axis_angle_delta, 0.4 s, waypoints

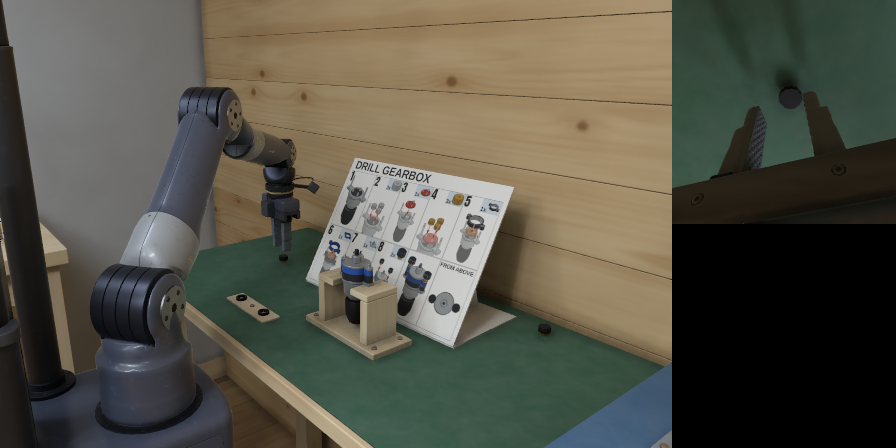R 524 342 47, 0 0 -100, -6 -100 0, 35. Base. Camera -193 -830 492, 58 77 -28, 80 -60 -1

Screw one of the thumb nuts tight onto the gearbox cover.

position: -0.1 -0.7 -1.9
base: 0.0 0.0 0.0
